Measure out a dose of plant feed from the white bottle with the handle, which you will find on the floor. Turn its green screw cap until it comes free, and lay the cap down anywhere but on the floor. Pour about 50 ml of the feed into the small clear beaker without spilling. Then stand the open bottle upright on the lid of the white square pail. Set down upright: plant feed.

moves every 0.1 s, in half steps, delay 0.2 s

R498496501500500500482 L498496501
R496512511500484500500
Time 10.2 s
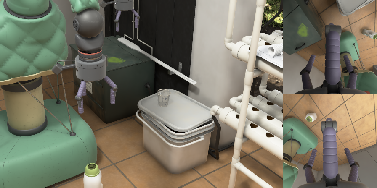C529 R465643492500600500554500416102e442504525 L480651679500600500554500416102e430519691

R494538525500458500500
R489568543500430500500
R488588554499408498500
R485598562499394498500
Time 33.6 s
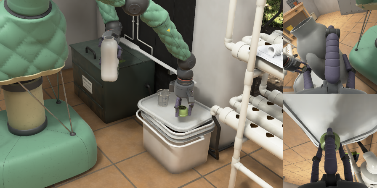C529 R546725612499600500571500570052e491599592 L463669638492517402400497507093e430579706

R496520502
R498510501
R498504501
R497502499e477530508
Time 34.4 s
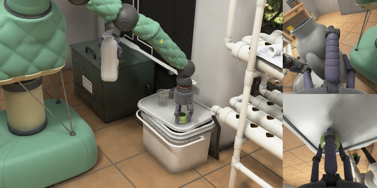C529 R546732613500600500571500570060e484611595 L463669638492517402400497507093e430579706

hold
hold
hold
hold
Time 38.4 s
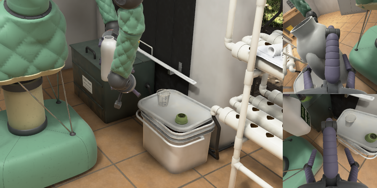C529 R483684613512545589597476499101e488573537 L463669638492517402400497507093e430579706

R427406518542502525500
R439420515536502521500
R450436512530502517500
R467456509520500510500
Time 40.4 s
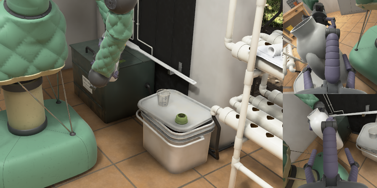C529 R468666620508518598600496493101e485576534 L463669638492517402400497507093e430579706

R503510569
R503508565
R504506556
R501504541
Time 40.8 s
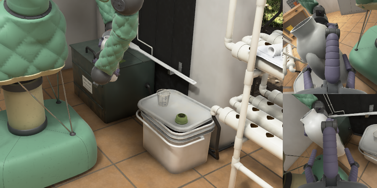C529 R469668632507517598600496493101e489579545 L463669638492517402400497507093e430579706

R500502529
R500500520
R500500513
hold
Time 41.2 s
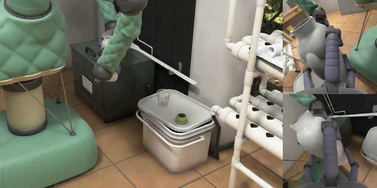C529 R469670639508518598600496493102e491581551 L463669638492517402400497507093e430579706

hold
hold
R500496500500500500460
R500496500500500500460
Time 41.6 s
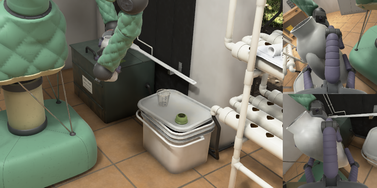C529 R469670640508518598600496493102e492581552 L463669638492517402400497507093e430579706

R500496500500500500460
hold
R500498500500502500490 L497496499
R500498500499502498490
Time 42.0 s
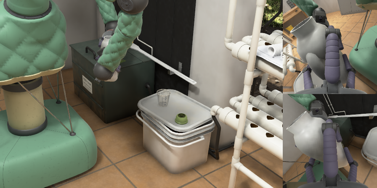C529 R469670640507518598600496493094e492581552 L463669639493517402400497507093e430579706

R500498500499502498490
hold
hold
L497496499
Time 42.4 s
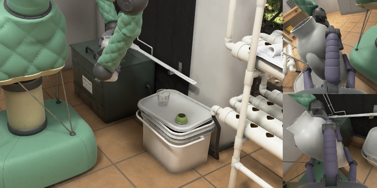C529 R469670640508518598600496493094e492581552 L463669638492517402400497507093e430579705

hold
hold
L497498499500500500510
hold
hold
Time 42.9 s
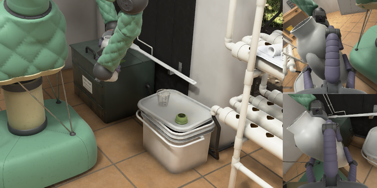C529 R469670640508518598600496493094e492581552 L463669638492517402400498507093e430579705

L497496499
R496494502
hold
L500496509
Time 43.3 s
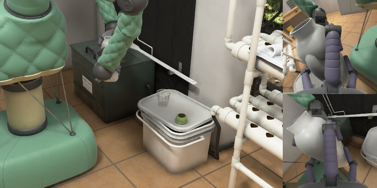C529 R470670640508518598600495492094e492581552 L463669638492517402400497507102e430579705

L499494522
L500490544
L502486563
L504482580
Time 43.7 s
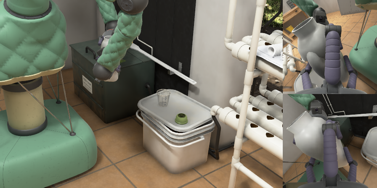C529 R469670640508518598600496492094e492581552 L463668641492517402400497507102e429579707

L505480592
R502498499500502500500 L505480597
R505500497499506498500 L506482594
R514504496497510497500 L505482583
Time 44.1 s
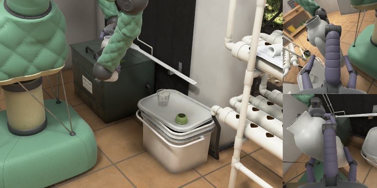C529 R470670640509518598600496492094e492581552 L464665656493517402400497507102e425578713

R517508494494516496500 L503484569
R525510493491520495500 L500488548
R529514491490526493500 L499492527
R534516489488530492500 L500496509
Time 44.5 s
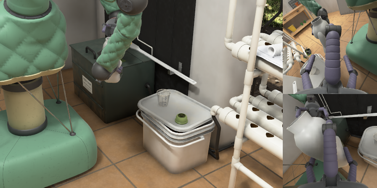C529 R473672639517521596598493484094e491582551 L465663669492517402400497507102e423579718

R540518486488534492500
R543520484485538491500
R546522485485540491500
R548522485484542490500
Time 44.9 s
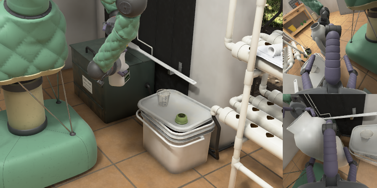C529 R480675637536526589593487466094e490584552 L465663670492517402400497507102e422580718

R548522485484542490500
R549524482484542490500
R549524482482542490500
R547524483482542490500
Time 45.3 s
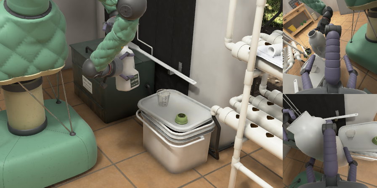C529 R488680634558532575581477446094e491588558 L465663670492517402400497507102e423580718

R547522483482542490500
R546522481484542490500
R548520480483542488500
R548520480483544488500
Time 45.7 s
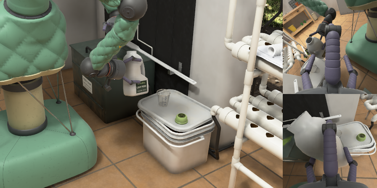C529 R496685631576535555565467431094e491592570 L465663670492517402400497507102e423580718

R549520482483544488500
R547520483484542490500
R547520483484542490500
R546520481484542490500
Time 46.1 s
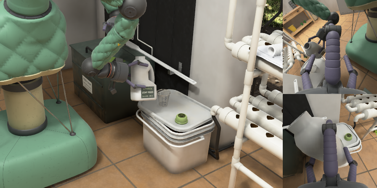C529 R505689628589533530543456422094e490596585 L465663670492517402400497507102e423579718

R546518481484544490500
R546518481483544488500
R547518483483542488500
R543522484480540490500
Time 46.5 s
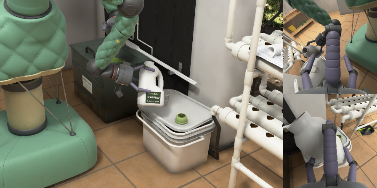C529 R512694624595530504520446419094e488598599 L465663670492517402400497507102e423579718

R542524485475536494500
R533528489470530496500
R523530494465522501500
R514532498460514505500
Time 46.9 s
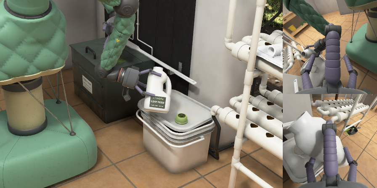C529 R520699622595523479500433425094e483603610 L465663670492517402400497507102e423579718

R510530502459508508500
R503528503462502509500
R502524504467500509500e466534507
R499520503473500508500e468530506
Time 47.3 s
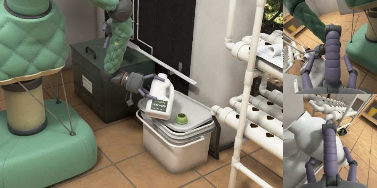C529 R522705621593520468498418443094e477610615 L465663670492517402400497507102e423579718

R499516503477500506500e469526505
R499512503481500507500e476520505
R501508502485500505500e479516503
R500504500488500503500
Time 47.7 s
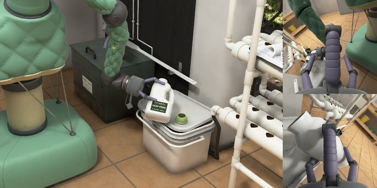C529 R522709622592519465503410457094e472614616 L465663670492517402400497507102e422580718

hold
hold
hold
hold
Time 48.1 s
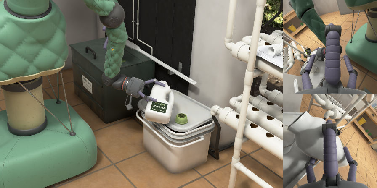C529 R522710622591519464503408460094e470616616 L465663670492517402400497507102e423579718

hold
R500494500
hold
R502492499
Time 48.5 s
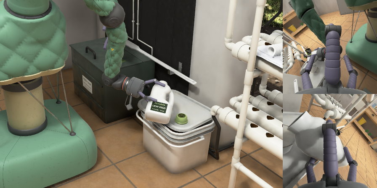C529 R522710622591519464503408460094e471616616 L465663670492517402400497507102e423579718

hold
R499494498
hold
hold
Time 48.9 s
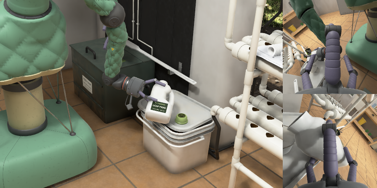C529 R522710622591519464504408460094e471615616 L465663670492517402400497507102e423579718

R500498500497500499500
R500500500494500501500
R499502498490500502500
R499504498486500504500e482512499
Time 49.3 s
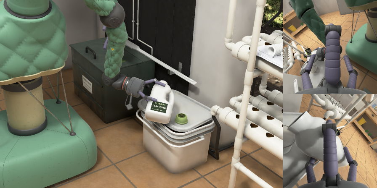C529 R522710622591518464503408461094e470616616 L465663670492517402400497507102e423579718

R499504498485500505500
R500504500484500503500
R500500500485500505500e481512502
R500494500485500505500
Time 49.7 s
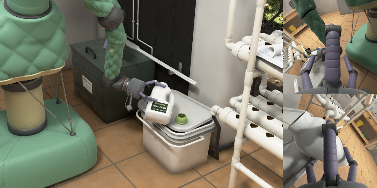C529 R522711622591517462506405470094e468618616 L465663670492517402400497507102e423579718

R500488500486500504500
R498488501487500501500
R498490501489500501500
R498490501490500502500
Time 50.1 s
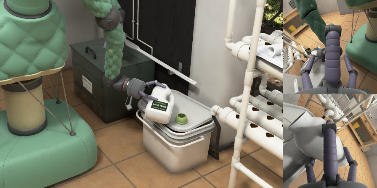C529 R522711622591517461508403477094e466618616 L465663670492517402400497507102e422579718

hold
R500494500495500503500
hold
R500496500
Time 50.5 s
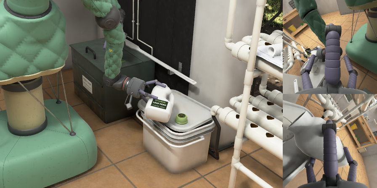C529 R522710622590516460509402481094e467618617 L465663670492517402400497507102e422579718

hold
hold
hold
hold
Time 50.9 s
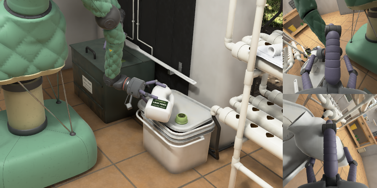C529 R522710622590516460509402482094e466618617 L465663670492517402400497507102e422579718

hold
hold
hold
R498494501497500499500
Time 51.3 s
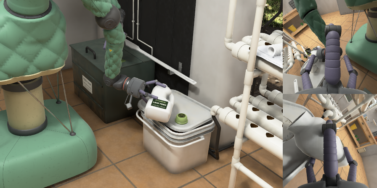C529 R522710622590516460509402482094e466618617 L465663670492517402400497507102e422579718

R498494501496500500500
R498492501494500501500
R500492500492500502500
hold
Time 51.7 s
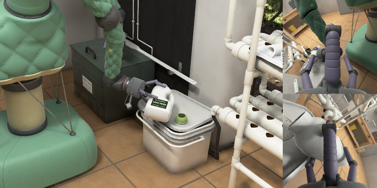C529 R522710622590516460510402483094e466618617 L465663670492517402400497507102e422579718

hold
R500496500498500501500
hold
hold
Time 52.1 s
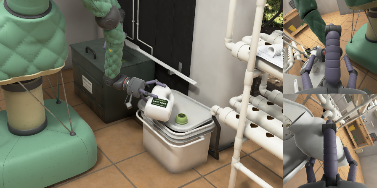C529 R522710622590515459510402486094e466618617 L465663670492517402400497507102e422579718

hold
R497494499
hold
hold
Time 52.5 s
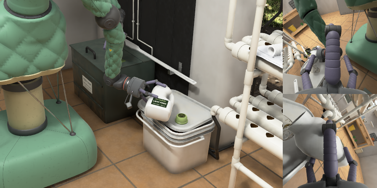C529 R522709622590515459511402486094e466618617 L465663670492517402400497507102e422579718

hold
hold
R500496500
hold
